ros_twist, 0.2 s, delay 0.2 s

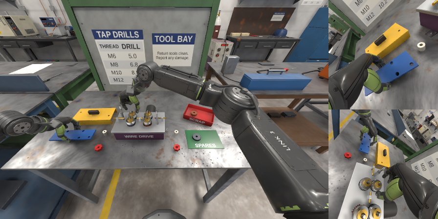R 521 164 971, 0 0 -100, 34 94 1, 30, tips 15 16 124, 15 78 125, 6 44 73, -10 40 64, -22 39 58. L 449 456 870, 1 -1 -100, -100 -2 -1, 52, tips 15 -13 124, 24 -80 125, 6 -80 126, -10 -43 56, -22 -41 51. Base. Head 0 40. Camera 108 4 1318, 76 0 -64, 0 -100 0

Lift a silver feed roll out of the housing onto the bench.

right_twist: {linear: {x: -0.060, y: -0.112, z: 0.073}, angular: {x: -0.07, y: -0.17, z: 0.10}}
right_gripper: {position: 0.029}
right_thumb: {thumb_x: 0.000, thumb_y: 0.000, thumb_z: 0.000}
right_index: {index_x: 0.000, index_y: 0.000, index_z: 0.000}
right_middle: {middle_x: 0.001, middle_y: -0.001, middle_z: 0.005}
right_ring: {ring_x: 0.000, ring_y: 0.000, ring_z: 0.005}
right_little: {little_x: 0.000, little_y: 0.000, little_z: 0.000}
left_twist: {linear: {x: 0.000, y: 0.000, z: 0.000}, angular: {x: 0.00, y: 0.00, z: 0.00}}
left_gripper: {position: 0.037}
left_thumb: {thumb_x: 0.000, thumb_y: 0.000, thumb_z: 0.000}
left_index: {index_x: 0.000, index_y: 0.000, index_z: 0.000}
left_middle: {middle_x: 0.000, middle_y: 0.000, middle_z: 0.000}
left_ring: {ring_x: 0.000, ring_y: 0.000, ring_z: 0.000}
left_little: {little_x: 0.000, little_y: 0.000, little_z: 0.000}
cmd_vel: {linear: {x: 0.000, y: 0.000}, angular: {z: 0.00}}
head: {pan: 0.00, tilt: 0.00}
